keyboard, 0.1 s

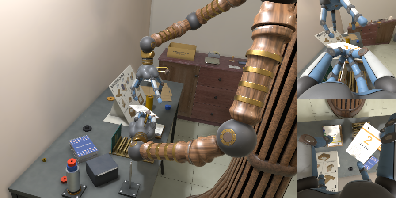R 41 605 1202, 8 99 -13, -89 1 -45, 119, tips 0 -69 179, 142 0 161, 0 69 179, -144 0 159. L 31 651 1040, 9 6 99, 83 -56 -4, 4, tips 0 12 177, 11 1 177, -1 -12 177, -12 -1 178. Base. Camera 878, 3 46 89, 100 -7 0

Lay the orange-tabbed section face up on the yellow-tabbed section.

R> a9 f1 s16 q5 L> a1 w6 i1 q1 l4 x4
